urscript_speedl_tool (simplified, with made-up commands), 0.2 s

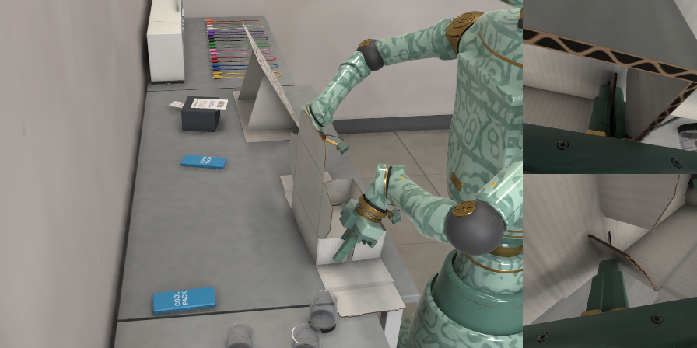R 116 814 1287, -20 70 -68, 25 -64 -73, 0. L 181 831 1031, -48 87 -10, 20 0 -98, 3. Base. Camera 856, 0 51 86, 100 -1 0

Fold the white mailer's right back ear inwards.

right: speedl(in_tool([0.065, 0.097, 0.073, 0.68, -0.18, -0.24]), a=5)
right: rq_move(254)
left: speedl(in_tool([0.000, 0.000, 0.000, 0.00, 0.00, 0.00]), a=5)
left: rq_move(255)
set_base([0.000, 0.000, 0.00])
